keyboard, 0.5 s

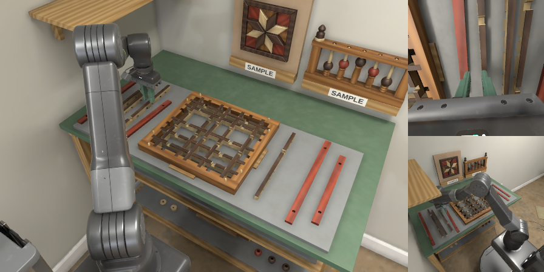R -223 766 1016, 0 100 0, -85 1 52, 21. Base. Camera 1661, -1 69 72, 100 1 0

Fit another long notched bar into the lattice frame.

> a79 f9 w48
